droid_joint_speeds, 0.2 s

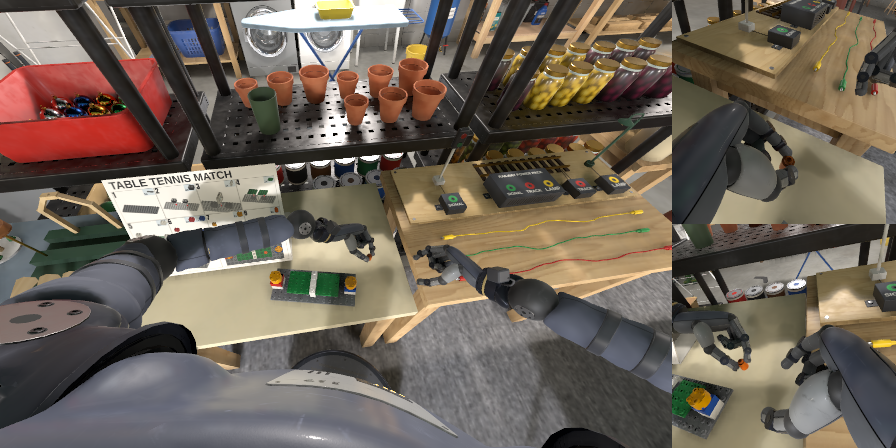R joints 36 68 -77 118 51 -9 65, 408 -135 892, -12 73 -67, 99 16 0, 32, tips 16 14 124, 15 79 125, 7 44 74, -10 40 66, -21 39 60. L joints 36 37 -70 94 81 -28 19, 449 -6 832, -34 -62 -70, -88 48 1, 1, tips 14 -35 124, 16 -59 125, 7 -43 69, -10 -40 61, -21 -40 55. Torso joints 755. Camera 120 16 1454, 55 12 -83, 22 -98 0

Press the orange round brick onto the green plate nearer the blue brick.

[-0.01, 0.00, 0.01, 0.00, -0.01, -0.01, 0.01, 0.67, 0.000, 0.000, 0.000, 0.000, 0.000, 0.000, 0.000, 0.000, 0.000, 0.000, 0.000, 0.000, 0.000, 0.000, 0.000, -0.04, 0.36, 0.19, 0.18, 1.07, -0.57, -1.29, 1.00, 0.000, 0.000, 0.000, 0.000, 0.000, 0.000, 0.000, 0.000, -0.009, 0.000, 0.001, -0.008, 0.000, 0.000, 0.000, 0.000]
